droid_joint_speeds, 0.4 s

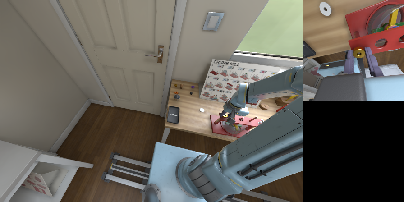R joints 42 17 22 130 -22 40 -19, 391 -142 134, 0 0 -100, -5 -100 0, 26. Torso joints 461. Base. Camera 12 202 660, 58 14 -80, 23 -97 0

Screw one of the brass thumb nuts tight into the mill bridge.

[-0.35, 0.02, -0.42, -0.07, 0.19, 0.01, 1.88, 1.00, 0.001, 0.000, 0.000, 0.000]
